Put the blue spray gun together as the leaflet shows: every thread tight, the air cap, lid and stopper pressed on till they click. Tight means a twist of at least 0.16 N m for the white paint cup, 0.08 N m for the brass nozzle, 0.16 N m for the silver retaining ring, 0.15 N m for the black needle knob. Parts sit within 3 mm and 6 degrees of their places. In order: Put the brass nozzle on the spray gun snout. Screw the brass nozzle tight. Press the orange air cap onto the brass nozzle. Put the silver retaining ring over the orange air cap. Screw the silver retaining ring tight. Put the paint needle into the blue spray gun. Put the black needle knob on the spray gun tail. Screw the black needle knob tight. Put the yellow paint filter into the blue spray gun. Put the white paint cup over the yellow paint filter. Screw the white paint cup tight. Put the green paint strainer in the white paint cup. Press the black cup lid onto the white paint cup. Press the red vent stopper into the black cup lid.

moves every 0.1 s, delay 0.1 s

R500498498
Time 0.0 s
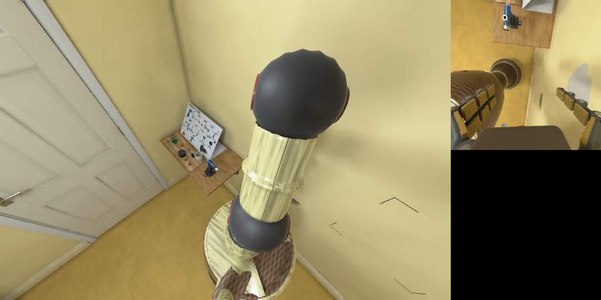C553 R541675365500600499562501578132e521534292

R500499498 B500501498
B502504494
B503508487
B505512481
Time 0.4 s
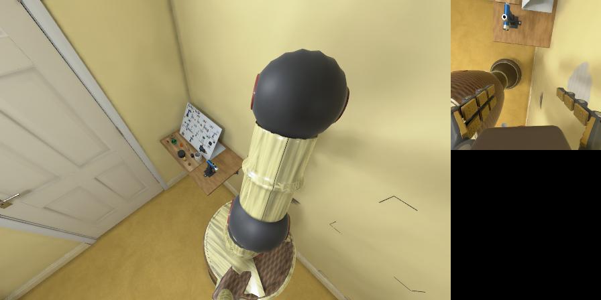C553 R541675364500600499562501578132e521534292

B507516474
B508520468
B509524462
B511528456
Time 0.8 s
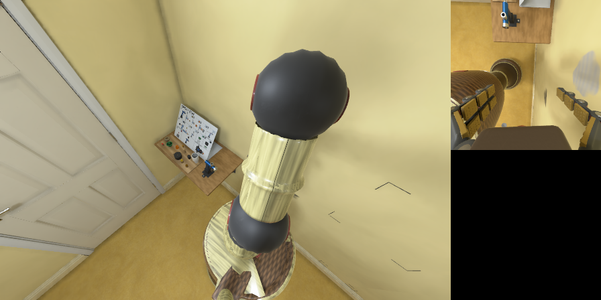C553 R541675364500600499562501578132e522534292

B513531451
B515534446
B516537441
B517540436
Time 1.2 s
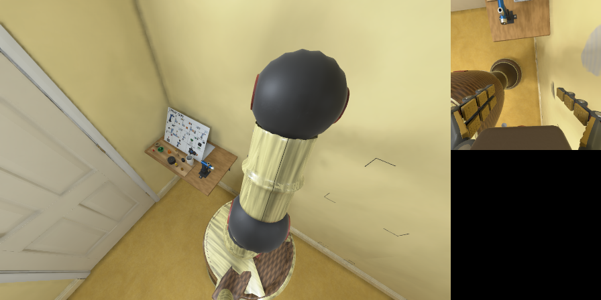C553 R541675364500600499562501578132e522534293

B519542432
B520544428
B521547425
B521549422
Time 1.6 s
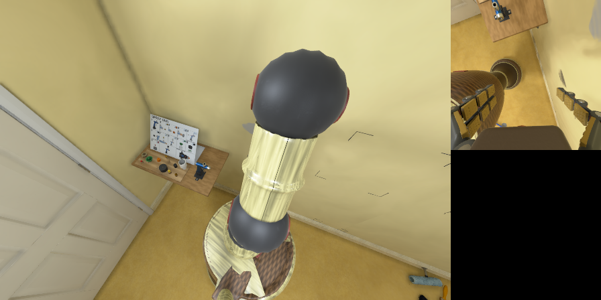C553 R541675365499600499562501578132e523534293

B522549420
B523550418
B524552417
B524552416
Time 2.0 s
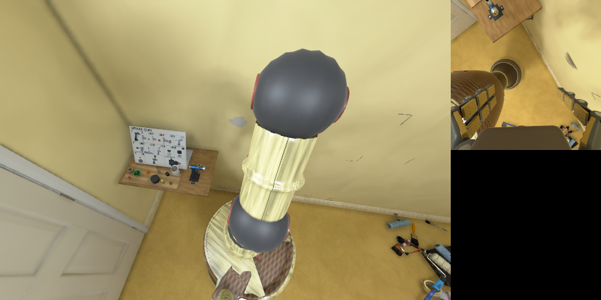C553 R541675365499600499562501578132e523534294

B524552416
B524552416
B524552416
B523551417
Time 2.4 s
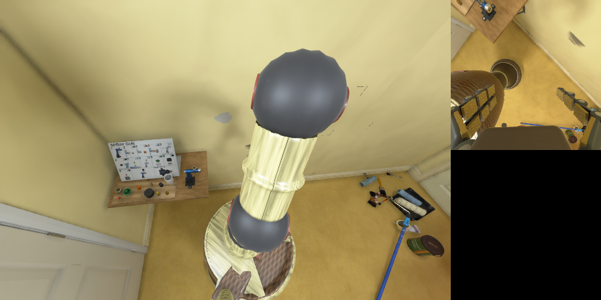C553 R541675365499600499562501578132e523534294

B523550419
B522549422
B521547424
B520545427
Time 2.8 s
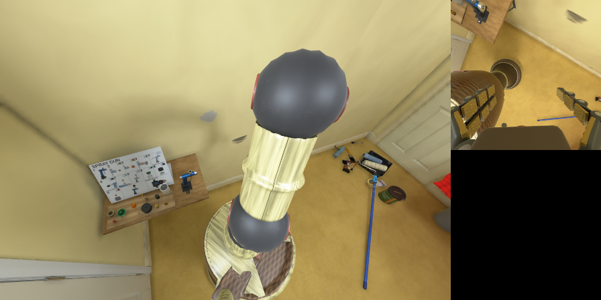C553 R541675365499600499562501578132e523534294

B519543431
B518541435
B517538439
B516535443
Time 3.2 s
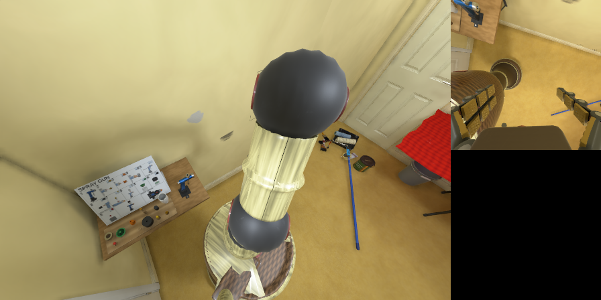C553 R541675365500600499562501578132e523534294

B514532448
B512529454
B510525460
B509521466
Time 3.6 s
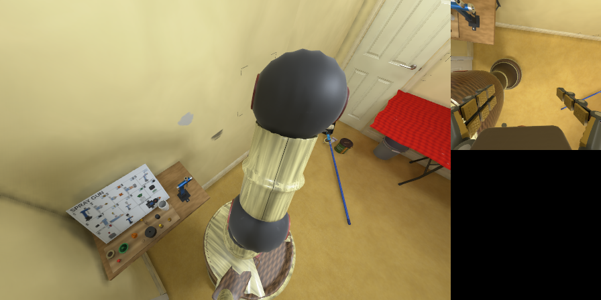C553 R542675365500600499562501578132e523534293

B507518472
B505514478
B504510484
B503506491
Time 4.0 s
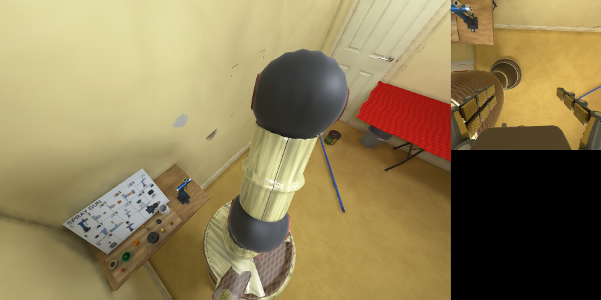C553 R542675365500600499562501578132e522534292

hold
hold
hold
hold
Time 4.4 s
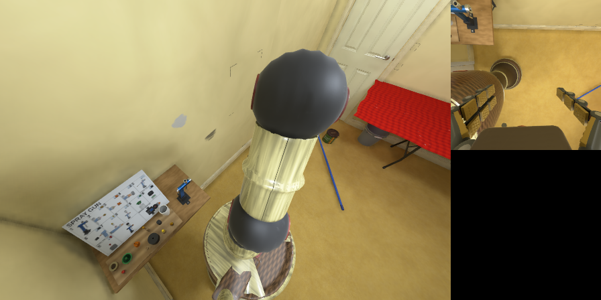C553 R542675364500600499562501578132e522534292

hold
hold
R491500494500501500500
R481501489500502500500
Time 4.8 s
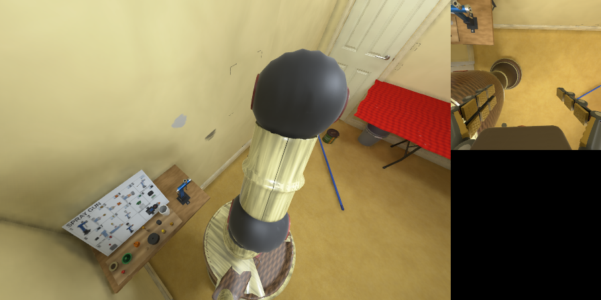C553 R541675364500600499563501578132e521534292

R467503481501502500500
R454504475501503500500
R446506471
R444506470500501501500
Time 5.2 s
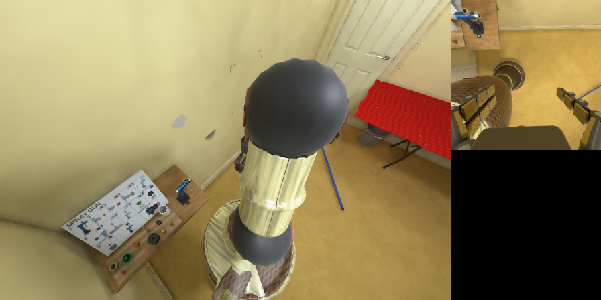C553 R525677356501600499566500575132e518533285

R445507470500500502500
R445507470499498503500
R444507471499496503500
R443507471500496503500
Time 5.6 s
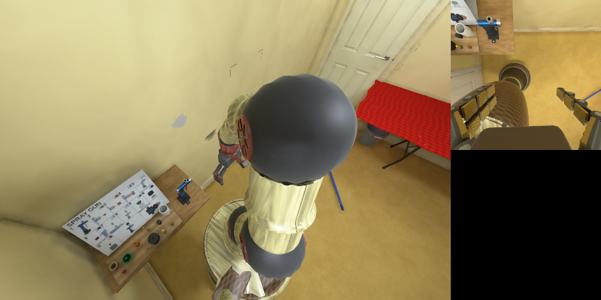C553 R501681344502600500565499576132e517533277

R444507470499495503500
R444506470499494503500
R443506470499495503500
R443507470499496503500
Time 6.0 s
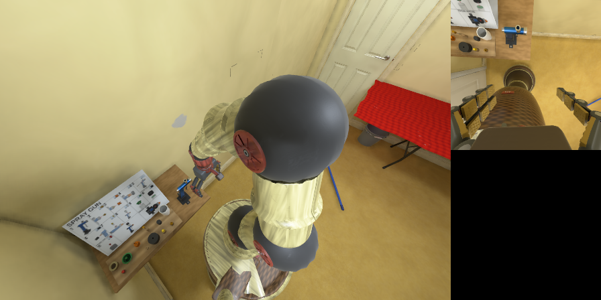C553 R476684331502600501559498581132e515533278

R444507471498497503500
R444506471498498503500
R444506470
R445507470498501502500
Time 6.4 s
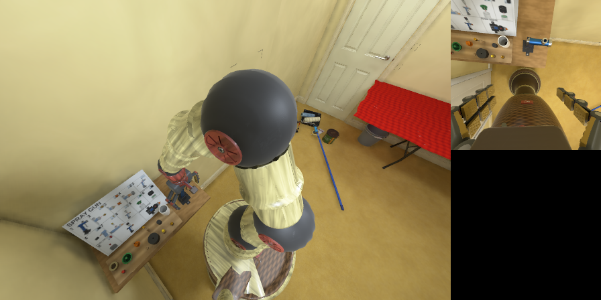C553 R452687319502600501557498582132e506535283

R445507470498503502500
R445506471498504502500
R447505472499505502500
R452505475499506502500
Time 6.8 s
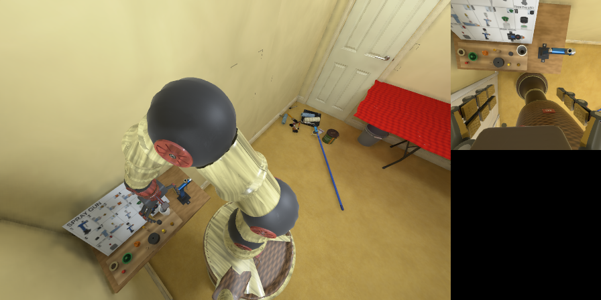C553 R428691306502600501561498580132e490538285

R465503482498505502500
R480501489498503503500
R492499496
hold
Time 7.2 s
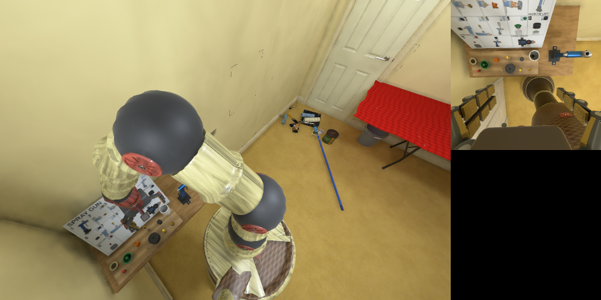C553 R415693299501600501566499575132e480542285

R501498501
R500499500500500500500
R500499500
hold
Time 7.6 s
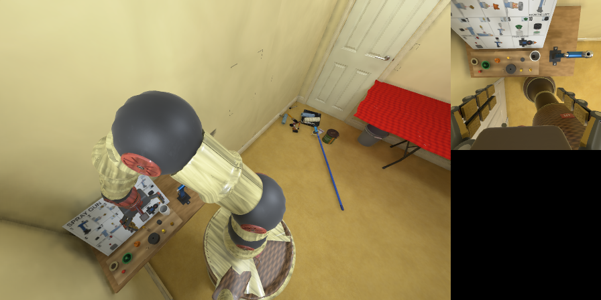C553 R414693299500600500566499576132e479542284

hold
hold
R503498500
R504497501
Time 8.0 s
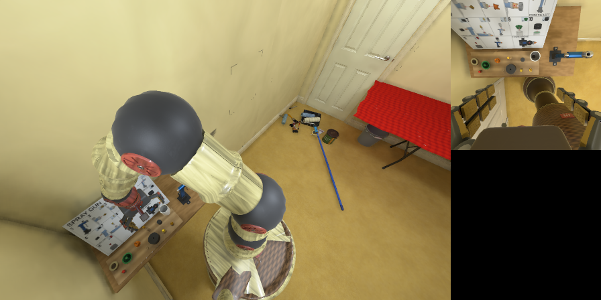C553 R414693299500600500565500576132e479542285

R503497501
hold
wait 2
R502502500e496504501
R502508500e496510501
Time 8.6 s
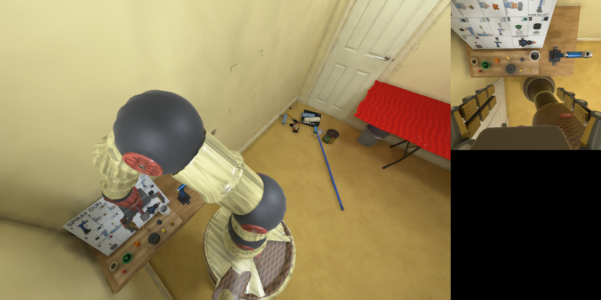C553 R415693299500600500565500576132e480542285

R502515500e496517501
R501520500e495521501
R501522500e494522501
R502519500e496521501
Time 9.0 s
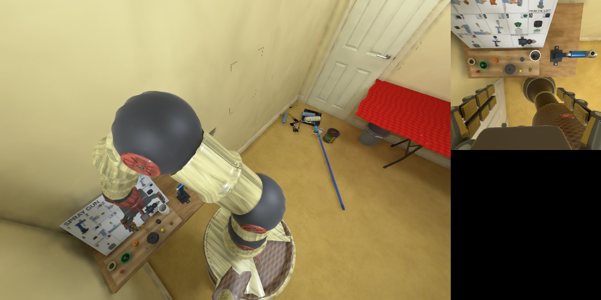C553 R415694299500600500566499576132e478542285

R502517500e497520501
R502516500e497519501
R502516500e497519501
R501515500e498518501
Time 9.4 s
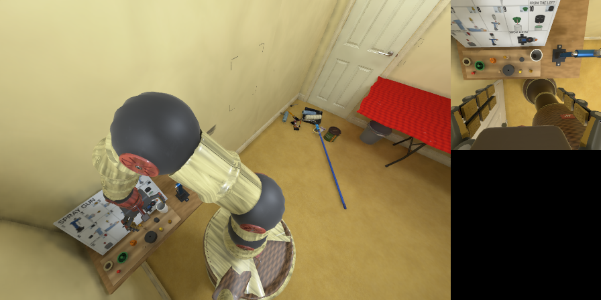C553 R415695299500600500565499576132e478542285

R501516501e497519501
R502516501e497519501
R502516500e497519501
R501515500e497518500
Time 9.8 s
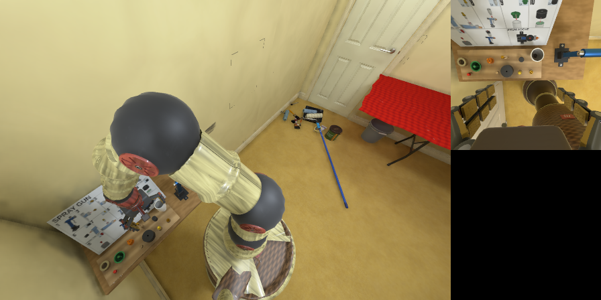C553 R415695299500600500565499576132e478542285

R501515500e498518500
R502516500e498519501
R502516500e498519501
R502512500e500517500
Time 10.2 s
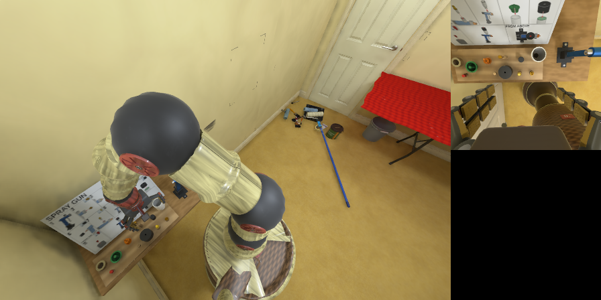C553 R415694299500600500565499576132e478542285

R501505500e502511500
hold
hold
hold
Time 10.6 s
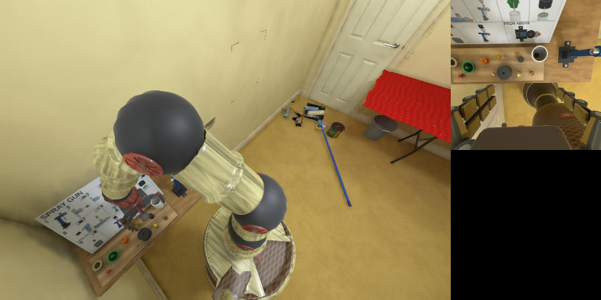C553 R415693299500600500565500576132e480542284

hold
R502504502500494500460
R503510503500487500460
R504520505500477500460
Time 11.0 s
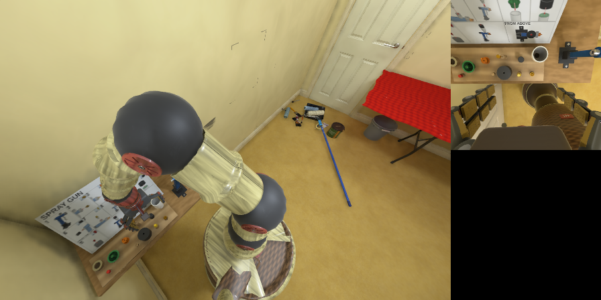C553 R415694300500600500563500578132e479542285

R505528507500468500500
R506533508500463501500
R506533508500461501460
R506533508501461501460
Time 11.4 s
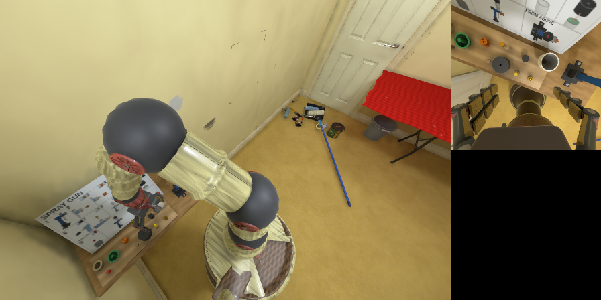C553 R416705302501600500523500597119e471548288

R506532507501463501460
R505526506501471501460
R504520504501480501460
R503511502500489501460
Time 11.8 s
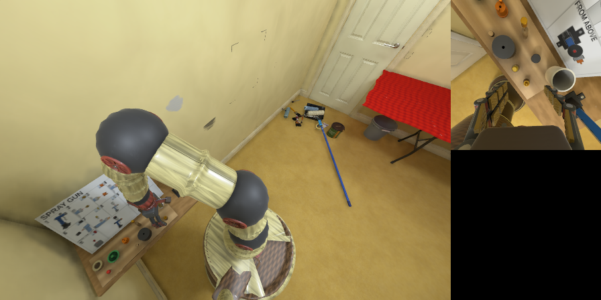C553 R418720305500600500469500595082e462556292

R502503501500496500467
R501499500
hold
hold
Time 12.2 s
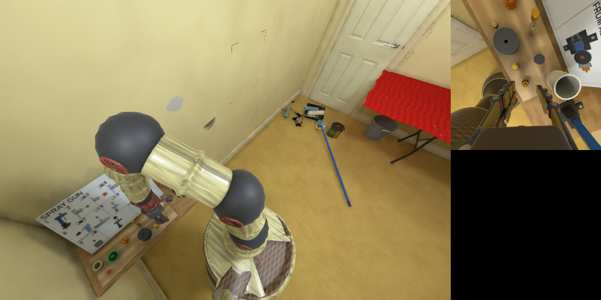C553 R418723306500600500460500592045e459558293

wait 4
R501499500
hold
hold
R501498500
hold
R501501500500500500493
R501507500
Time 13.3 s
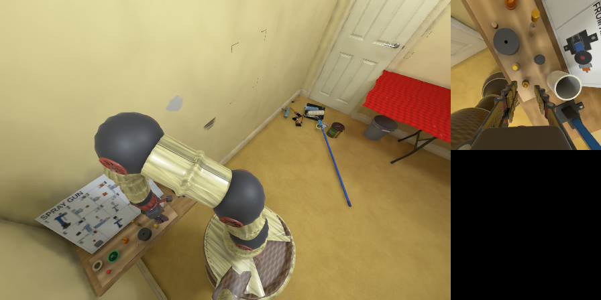C553 R418723306500600500460500592040e459558293

R501513499
R500517499500500501500
R501515500
R501509500
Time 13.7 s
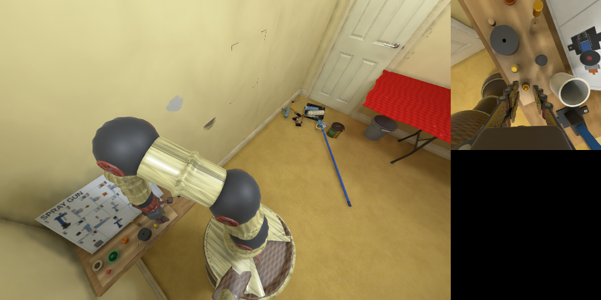C553 R418729305500600500460500592033e455562294

R502503500
hold
hold
hold
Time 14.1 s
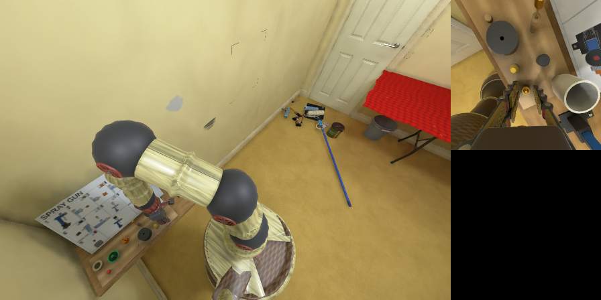C553 R418732305500600500460500592033e454564295

hold
R501498500500500500478
R501498500
hold
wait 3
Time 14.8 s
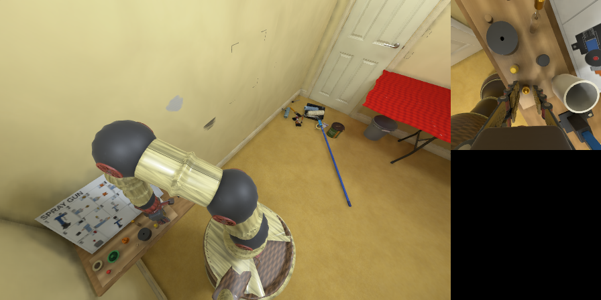C553 R418732305500600500460500592028e454564295

hold
hold
hold
hold
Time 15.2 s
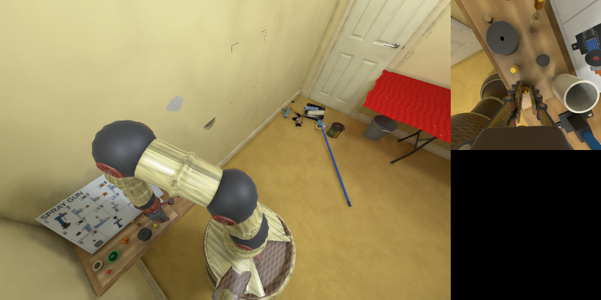C553 R418732305500600500460500592016e454564295

R501499500500500500490
hold
hold
hold
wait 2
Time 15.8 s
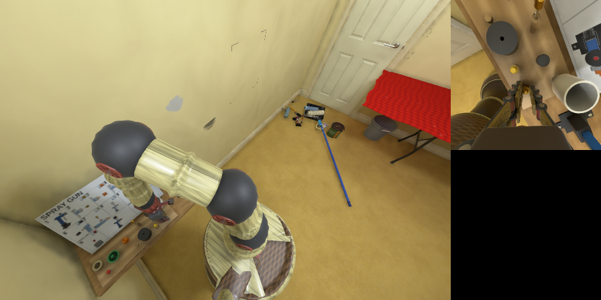C553 R418732305500600500460500592016e453564295

R501493501
R501488501
R502485500
R502487500
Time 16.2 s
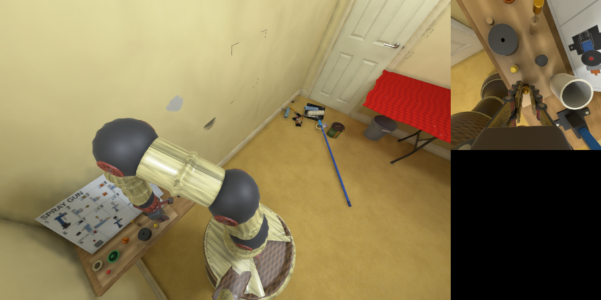C553 R418729305500600500460500592016e455562295

R501491500
hold
hold
R501492500
